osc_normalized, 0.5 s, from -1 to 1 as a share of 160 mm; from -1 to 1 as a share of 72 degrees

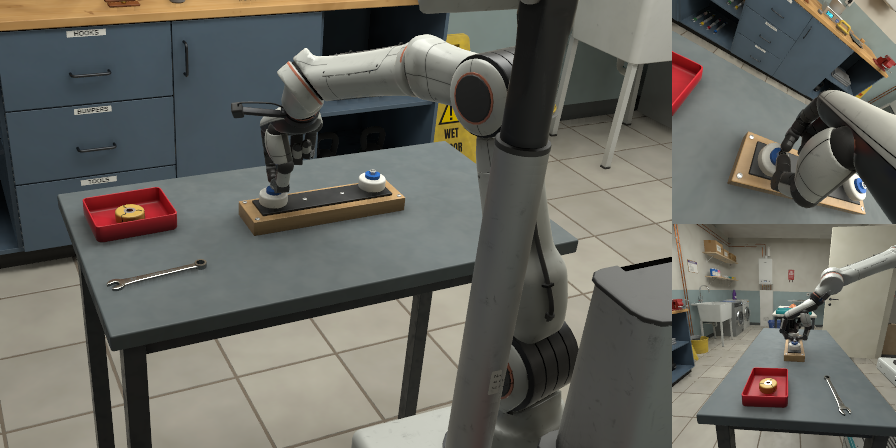R 684 128 72, 0 1 -100, 98 -17 -1, 0, tips 24 52 154, 26 80 157, 9 62 96, -14 58 85, -31 57 77. Camera -655 622 791, 79 -37 -49, -39 -92 6

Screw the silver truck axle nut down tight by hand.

[-0.019, 0.004, 0.002, -0.002, 0.003, -0.593, 1.00, 0.000, 0.000, 0.000, 0.000, 0.000, 0.000, 0.000, 0.000, 0.000, 0.000, 0.000, 0.000, 0.000, 0.000, 0.000]
